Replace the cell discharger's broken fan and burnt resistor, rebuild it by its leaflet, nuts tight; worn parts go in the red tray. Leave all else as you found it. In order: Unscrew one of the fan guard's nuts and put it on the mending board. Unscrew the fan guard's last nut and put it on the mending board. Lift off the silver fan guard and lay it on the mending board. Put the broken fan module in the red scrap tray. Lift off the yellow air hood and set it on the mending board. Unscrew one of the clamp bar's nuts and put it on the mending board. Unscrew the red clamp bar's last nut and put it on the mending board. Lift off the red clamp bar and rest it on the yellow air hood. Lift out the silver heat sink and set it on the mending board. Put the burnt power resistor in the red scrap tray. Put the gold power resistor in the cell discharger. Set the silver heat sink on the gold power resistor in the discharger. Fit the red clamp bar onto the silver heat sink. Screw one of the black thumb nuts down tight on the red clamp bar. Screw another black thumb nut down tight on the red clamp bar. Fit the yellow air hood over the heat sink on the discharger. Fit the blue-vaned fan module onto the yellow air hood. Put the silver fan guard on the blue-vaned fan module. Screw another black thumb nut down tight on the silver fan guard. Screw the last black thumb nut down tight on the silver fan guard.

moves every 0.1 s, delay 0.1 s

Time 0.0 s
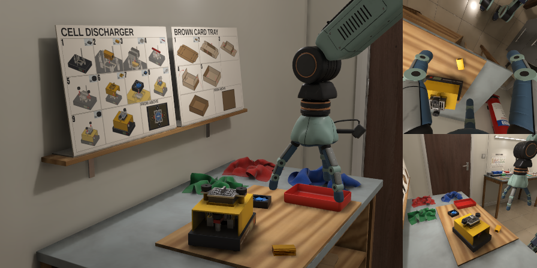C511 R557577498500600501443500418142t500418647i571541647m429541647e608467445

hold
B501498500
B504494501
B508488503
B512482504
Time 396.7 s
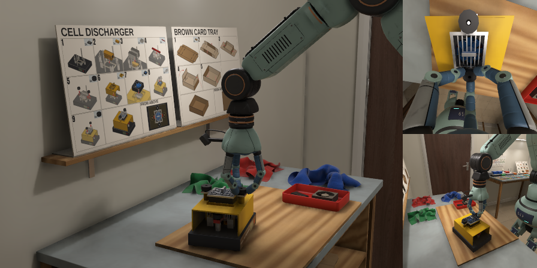C511 R522590534500600500578500562020t500482645i516507645m485511646e586479499

R500499500500533499500i479498491m514484490
R500499500500524499500
R500499499500516500500i478500490m512482490
R500500500500495500500
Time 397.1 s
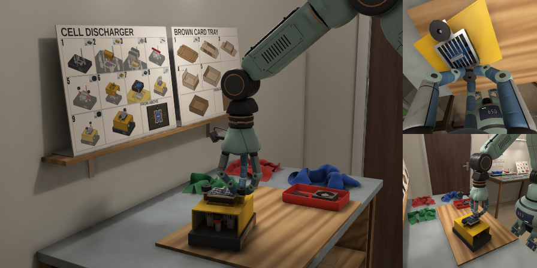C511 R522590534501600500597500522020t500482645i517506646m486512646e586479499

Ri477501490m512481490
hold
hold
hold
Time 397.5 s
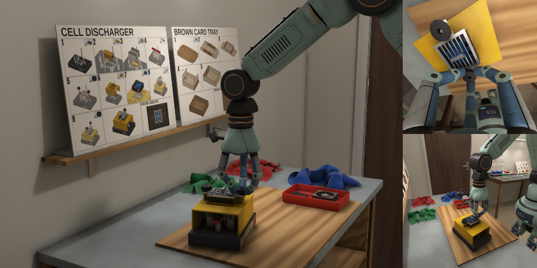C511 R522590534501600500596499527020t500482645i516507646m485511646e586479499

R500499499t500507497i487500495m508489494
Rt500501499i498500499m502498499
Rt500498500i501501500m499501500
Rt500496500i502502500m497501500
R500499500i501502500
Rt500499500
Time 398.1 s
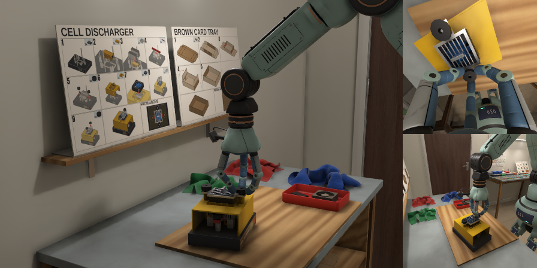C511 R522589534501600500596500527025t500479645i519508646m483512646e586479499

R501498500t500501500
R502490499
R505481497t500495500i506504500m494503500
R516473491t500481501i516511500m483509500
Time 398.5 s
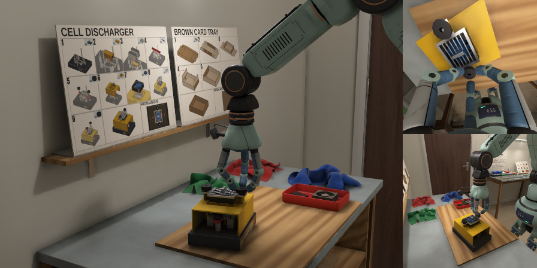C511 R523586533500600500596500526027t500479645i519509646m482513646e587478499

R528469485t500470501i526516500m473514500
R536468481t500475501i522514500
R537472481500500500500i514509500m486507500
R528481485
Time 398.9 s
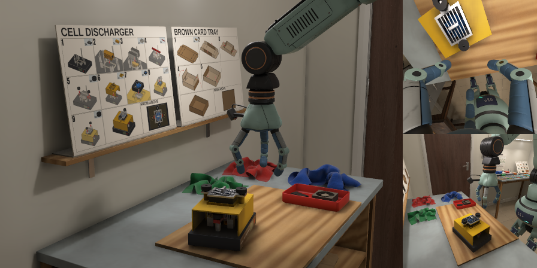C511 R537572526499600500596500526086t500449647i544525646m456526647e604467490

R520487490t500498500
R509493495
hold
R500500500
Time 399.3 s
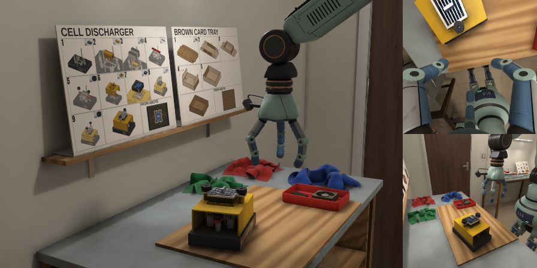C511 R542568523500600500596500526089t500447647i546526646m455527647e610464487

hold
hold
hold
hold
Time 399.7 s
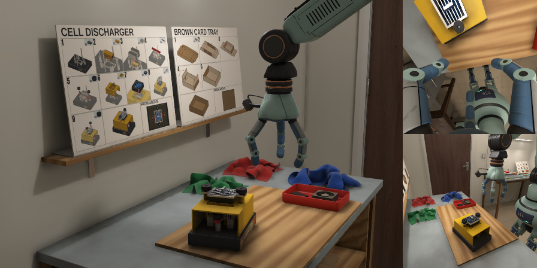C511 R542568523500600500596500526090t500447647i546526646m455527647e609464487

hold
hold
hold
hold
